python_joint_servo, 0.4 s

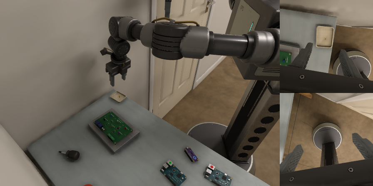R joints 157 2 -139 106 -29 54 -166, 449 -87 392, 0 0 -100, 0 -100 0, 110. L joints 96 8 -104 59 -71 9 103, 668 100 123, 13 -12 -98, -65 -76 0, 60. Torso joints 715. Camera 480 798 680, 9 -74 -67, -99 -10 -2
right.servo_j([2.745, 0.043, -2.425, 1.857, -0.504, 0.942, -2.894])
right.gripper.move(0.110)
left.servo_j([1.671, 0.138, -1.814, 1.037, -1.246, 0.165, 1.793])
left.gripper.move(0.060)
torso.move(0.715)

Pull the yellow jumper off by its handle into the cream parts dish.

finish()
